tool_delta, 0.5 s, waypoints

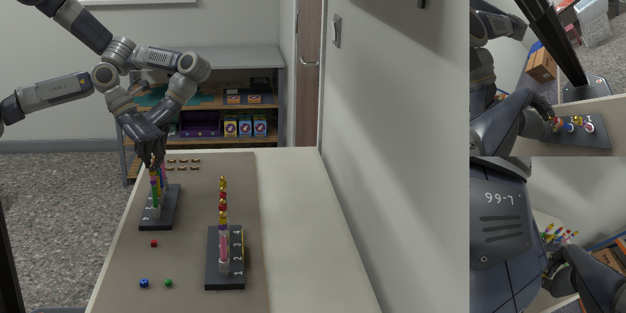R -219 523 1187, 0 100 0, 82 0 -58, 4, tips 15 36 124, 24 56 125, 6 55 126, -10 43 56, -22 42 51. L -221 523 1299, 0 100 0, 90 0 43, 4, tips 14 -38 124, 24 -57 125, 6 -56 126, -10 -43 56, -22 -42 51. Base. Camera 1462, -1 39 92, 100 3 0

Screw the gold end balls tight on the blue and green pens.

R500499501500500471508t500495500i500504500m500504500r500499500l501499501 L500500500500501471508t500505500i500495500m500495500r500500500l501500500 B500500500
